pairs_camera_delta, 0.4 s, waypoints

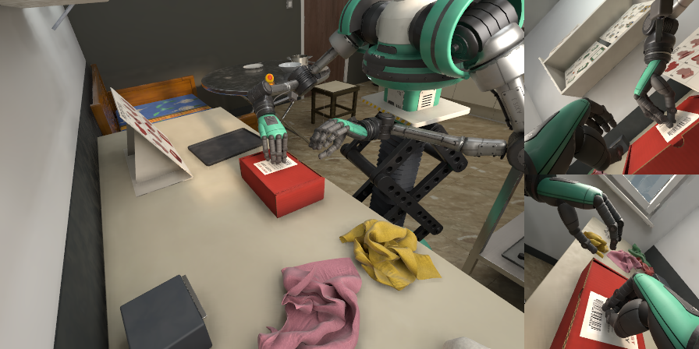R 58 -47 825, 13 93 36, 25 32 -91, 0, tips 13 42 121, 23 50 126, 3 51 126, -12 51 122, -27 53 109. L 155 -69 745, -69 72 -2, 59 59 55, 31, tips 15 -24 124, 21 -70 125, 4 -70 125, -12 -71 122, -27 -73 110. Base. Camera 1298, -8 -84 -54

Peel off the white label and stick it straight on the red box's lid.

R: position x=+22 y=+0 z=+13 rotation rx=+0.1 ry=+0.0 rz=-0.1 thumb thumb_x=+1 thumb_y=-1 thumb_z=+0 index index_x=+0 index_y=+2 index_z=+0 middle middle_x=+1 middle_y=+0 middle_z=+0 ring ring_x=+0 ring_y=+0 ring_z=+0 little little_x=+0 little_y=+0 little_z=+0 | L: position x=+1 y=+0 z=+0 grip=+1 thumb thumb_x=+0 thumb_y=+0 thumb_z=+0 index index_x=+0 index_y=+0 index_z=+0 middle middle_x=+0 middle_y=+0 middle_z=+0 ring ring_x=+0 ring_y=+1 ring_z=+0 little little_x=+0 little_y=+0 little_z=+0 | base forward=+0 left=+0 turn_left=+0.0
